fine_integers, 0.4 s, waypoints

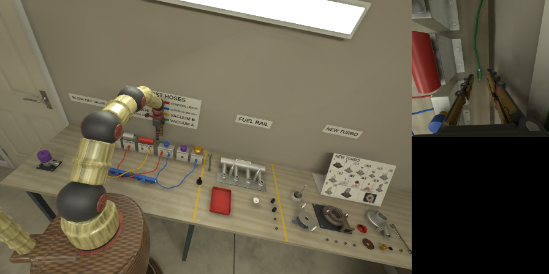R 780 -148 932, 4 -1 -100, 97 -22 4, 34. Base. Camera -298 -264 1867, 75 -16 -64, -9 -98 15
77958,-14838,93185,24332,19357,366,3413,0,0,0

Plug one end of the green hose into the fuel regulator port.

77882,-15008,87841,24192,19610,314,2312,11,1,1
